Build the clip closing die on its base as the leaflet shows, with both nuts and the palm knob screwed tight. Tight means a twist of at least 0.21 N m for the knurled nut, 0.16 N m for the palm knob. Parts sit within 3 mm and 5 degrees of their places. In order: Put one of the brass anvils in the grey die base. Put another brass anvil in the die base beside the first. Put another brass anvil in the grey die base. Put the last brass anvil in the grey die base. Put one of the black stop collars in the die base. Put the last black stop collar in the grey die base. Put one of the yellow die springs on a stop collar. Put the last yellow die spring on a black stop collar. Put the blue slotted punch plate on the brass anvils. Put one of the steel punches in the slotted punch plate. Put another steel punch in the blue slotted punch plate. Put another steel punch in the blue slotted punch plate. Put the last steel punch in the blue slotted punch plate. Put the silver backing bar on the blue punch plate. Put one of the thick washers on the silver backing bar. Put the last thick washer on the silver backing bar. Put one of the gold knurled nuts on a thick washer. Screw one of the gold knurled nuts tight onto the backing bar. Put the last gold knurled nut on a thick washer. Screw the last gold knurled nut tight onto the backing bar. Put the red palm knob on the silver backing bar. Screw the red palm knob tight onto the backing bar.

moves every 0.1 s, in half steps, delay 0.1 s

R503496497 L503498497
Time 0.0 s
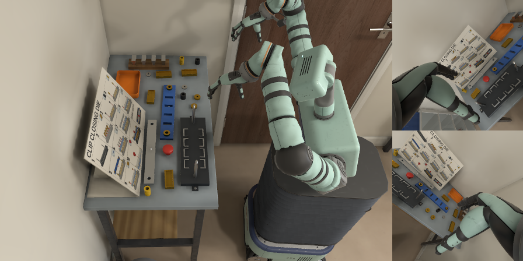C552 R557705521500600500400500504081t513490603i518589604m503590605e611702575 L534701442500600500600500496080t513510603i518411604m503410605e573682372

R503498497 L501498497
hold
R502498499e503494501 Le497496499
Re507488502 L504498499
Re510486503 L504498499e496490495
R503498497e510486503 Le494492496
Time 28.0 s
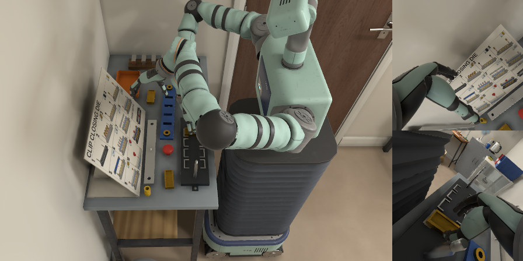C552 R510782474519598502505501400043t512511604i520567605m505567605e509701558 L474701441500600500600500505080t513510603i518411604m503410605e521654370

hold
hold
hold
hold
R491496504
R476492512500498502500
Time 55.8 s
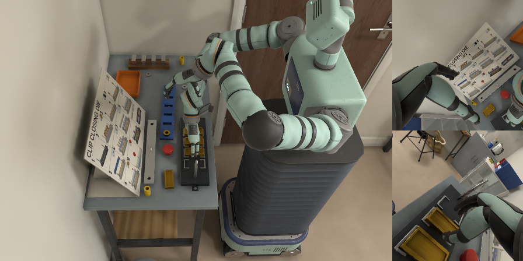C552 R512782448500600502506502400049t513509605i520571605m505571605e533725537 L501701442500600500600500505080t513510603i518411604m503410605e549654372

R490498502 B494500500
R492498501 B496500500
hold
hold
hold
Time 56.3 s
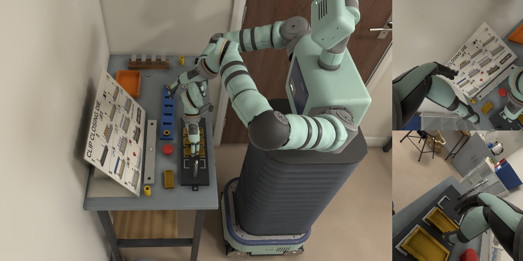C552 R512782448500600502506502400049t513509605i520571605m505571605e535725537 L503701442500600500600500505080t513510603i518411604m503410605e550654372

R499494496500514498500
R494490491499528496500
R491490485499534496500
R489492482499536496500
R486492478499538496500
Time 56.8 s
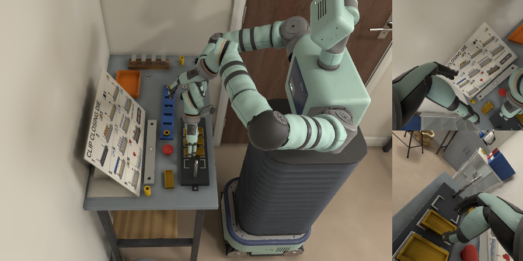C552 R510781446503600501485502401049t513509605i520571605m505571605e534724536 L503701442500600500600500505080t513510603i518411604m503410605e550654372

R483494477497538496500
R481496475497536496500
R481496473497536496500
R480498471497536496500
R480500471497536496500
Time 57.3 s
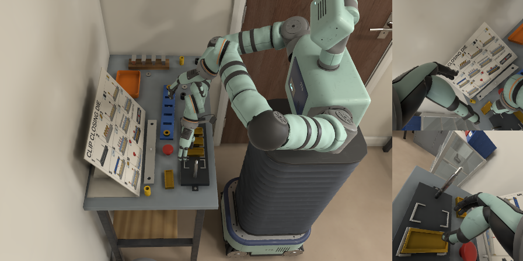C552 R505781439508600498452502412050t513509605i520571605m505571605e534726529 L503701442500600500600500505080t513510603i518411604m503410605e550654372

R480500471495536497500
R480502471496536499500
R478506471496536499500
R477506472496538499500
R478506471496538499500
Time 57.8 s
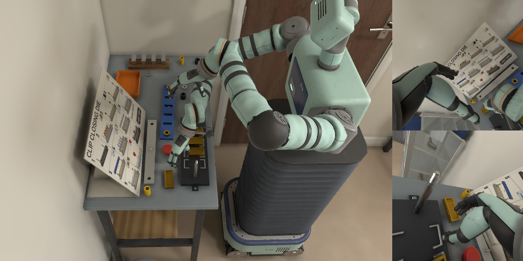C552 R498782430509599491425501434050t513509605i520571605m505571605e535730519 L503701442500600500600500505080t513510603i518411604m503410605e550654372

R480508471496536499500
R481508473496536499500
R482508477496536499500
R484510479496536501500
R485508483494536501500
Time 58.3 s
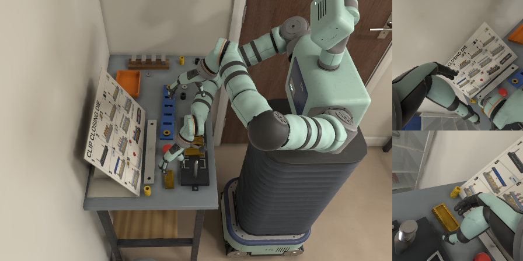C552 R492785423507598484407501464050t513509605i520571605m505571605e538733506 L503701442500600500600500505080t513510603i518411604m503410605e550654372

R489508486494536501500
R494508491496532501500
R497504496498518500500
hold
hold
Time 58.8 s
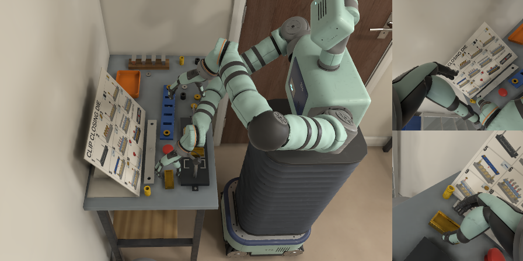C552 R489788419503598479401501488050t513509605i520571605m505571605e541735500 L503701441500600500600500505080t513510603i518411604m503410605e550654372

R502496502500500502500
hold
hold
hold
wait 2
R503496504
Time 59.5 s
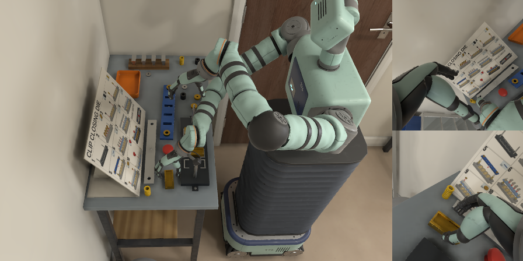C552 R489788419502598479401500488050t513509605i520571605m505571605e541735500 L503701442500600500600500505080t513510603i518411604m503410605e550654372

hold
R502496502
R502496502
hold
R502506502
R502522502500502500500
R502530502
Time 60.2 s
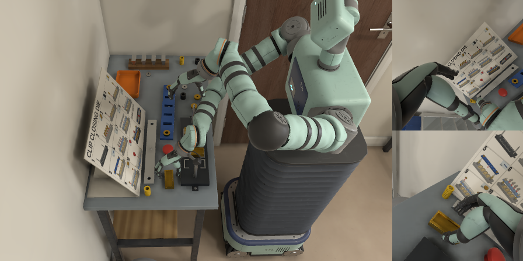C552 R489789419502598480401500489050t513509605i520571605m505571605e542736499 L503701442500600500600500505080t513510603i518411604m503410605e550654372

R503528504e504502491
R503518504
R502506502
hold
hold
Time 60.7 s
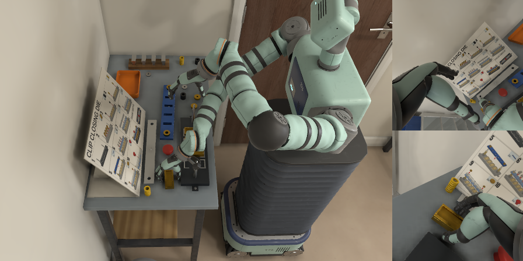C552 R489795420502598480401500489050t513509605i520571605m505571605e543736498 L503701442500600500600500505080t513510603i518411604m503410605e550654372

Rt500504500i500497500m500497500
Rt500506500i500495500m500495500
Ri500495500m500495500
Rt500504500i500495500m500495500
Rt500504500i500495500m500495500
Rt500504500i500495500m501495500
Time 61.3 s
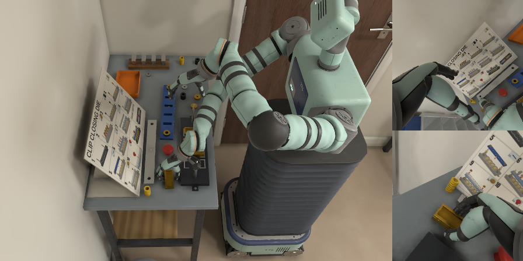C552 R489795419502598480401500489036t513515605i520564605m505564605e543736498 L503701442500600500600500505080t513510603i518411604m503410605e550654372

Rt500504500i500495500m501495500
Rt500504500i500498500m500497500
Rt500505499i500498500m500497499
Rt501516496i499493498m499492497
Rt502526492i499487497m499487495
Rt503528490i499486496m499486494
Rt503529489i499485496m500484494
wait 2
